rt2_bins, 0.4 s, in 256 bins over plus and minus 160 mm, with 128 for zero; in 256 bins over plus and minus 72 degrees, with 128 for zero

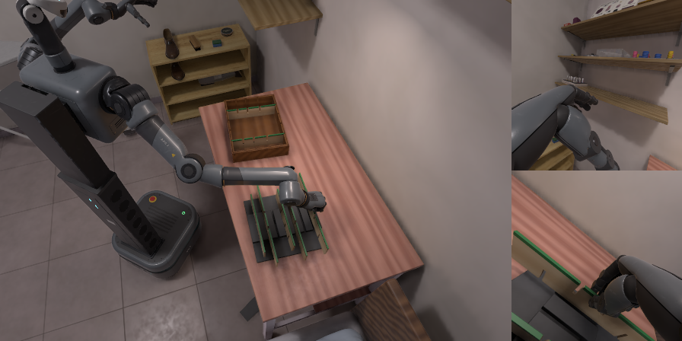R 171 -870 95, 3 -5 -100, 66 -75 6, 0, tips 16 40 124, 24 56 125, 6 55 124, -13 40 61. L 556 64 498, 40 -74 -54, -90 -21 -38, 96, tips 17 13 122, 29 -106 123, 6 -107 125, -18 -107 121. Base. Camera -440 -927 1187, 51 26 -82, 43 -90 -2

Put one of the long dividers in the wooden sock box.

0 140 139 181 128 128 128 255 128 128 128 128 128 128 128 128 128 128 128 127 128 128 128 128 128 128 0 128 128 128 128 128 128 128 128 128 128 128 128 128 128 128
